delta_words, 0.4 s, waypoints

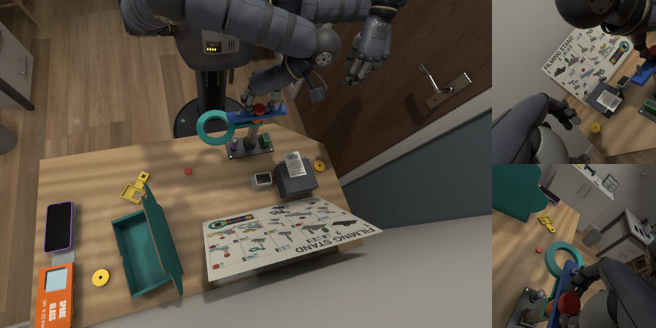R 103 529 381, 2 100 1, -100 2 -8, 28, tips 15 24 124, 24 67 126, 6 67 125, -10 42 56, -22 42 51. L 339 451 465, 0 100 0, 10 0 99, 43, tips 14 -18 124, 24 -76 126, 6 -76 125, -10 -40 66, -22 -39 59. Base. Camera 784, 11 92 36, 99 -12 0

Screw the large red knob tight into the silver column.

R ccw 7 open 1t500499500i500501500m500501500r500500500l501499501 L near 1 tipaway 0 open 1t500500500i500500500m500500500r500500500l500500500
